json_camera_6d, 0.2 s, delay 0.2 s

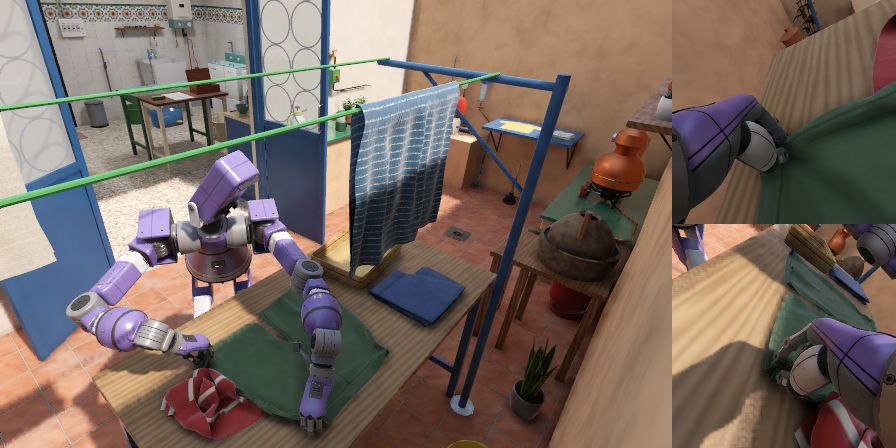R -424 425 1198, -3 87 49, 76 -30 58, 0, tips 17 48 120, 29 56 124, 3 57 124, -12 54 122. L -69 531 1041, -4 87 49, 21 -48 85, 0, tips 11 -48 120, 21 -56 125, 3 -58 125, -13 -52 122. Base. Camera 995, 4 -87 -50
{"right": {"position": [-0.424, 0.425, 1.198], "rotation": [-0.653, -0.390, 0.649, 0.757, -0.305, 0.578], "gripper": 0.000, "thumb": [0.017, 0.048, 0.120], "index": [0.029, 0.056, 0.124], "middle": [0.003, 0.057, 0.124], "ring": [-0.012, 0.054, 0.122]}, "left": {"position": [-0.069, 0.531, 1.041], "rotation": [-0.978, -0.133, 0.161, 0.206, -0.478, 0.854], "gripper": 0.000, "thumb": [0.011, -0.048, 0.120], "index": [0.021, -0.056, 0.125], "middle": [0.003, -0.058, 0.125], "ring": [-0.013, -0.052, 0.122]}, "base": [0.000, 0.000, 0.000]}

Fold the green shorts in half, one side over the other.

{"right": {"position": [-0.424, 0.420, 1.197], "rotation": [-0.654, -0.394, 0.646, 0.756, -0.303, 0.580], "gripper": 0.000, "thumb": [0.020, 0.077, 0.104], "index": [0.020, 0.038, 0.115], "middle": [0.004, 0.046, 0.119], "ring": [-0.012, 0.053, 0.122]}, "left": {"position": [-0.068, 0.530, 1.042], "rotation": [-0.978, -0.132, 0.161, 0.204, -0.471, 0.858], "gripper": 0.000, "thumb": [0.020, -0.075, 0.103], "index": [0.019, -0.033, 0.114], "middle": [0.005, -0.044, 0.119], "ring": [-0.013, -0.051, 0.122]}, "base": [0.000, 0.000, 0.000]}
